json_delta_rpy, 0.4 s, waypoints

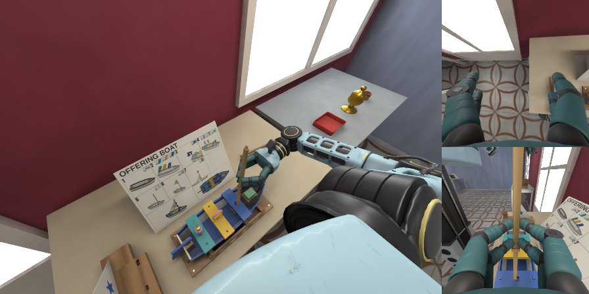R 291 -258 286, -3 98 -19, 100 3 1, 3, tips 19 -8 131, 19 11 131, -19 10 131, -19 -9 131. L 401 449 496, 44 13 -89, 3 -99 -13, 112, tips 19 66 131, 19 -66 131, -19 -66 131, -19 66 131. Base. Camera 114 -45 756, 52 -38 -76, -59 -81 0

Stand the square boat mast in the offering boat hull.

{"right": {"position": {"x": 4.7, "y": 0.5, "z": -10.1}, "rotation": {"roll": -0.3, "pitch": -0.3, "yaw": -0.1}, "grip": 0.00, "thumb": {"thumb_x": -0.2, "thumb_y": 23.1, "thumb_z": -13.0}, "index": {"index_x": 0.0, "index_y": -36.9, "index_z": -26.9}, "middle": {"middle_x": 0.0, "middle_y": -37.9, "middle_z": -27.9}, "ring": {"ring_x": 0.0, "ring_y": 34.2, "ring_z": -24.5}}, "left": {"position": {"x": 0.3, "y": -0.1, "z": -0.1}}}
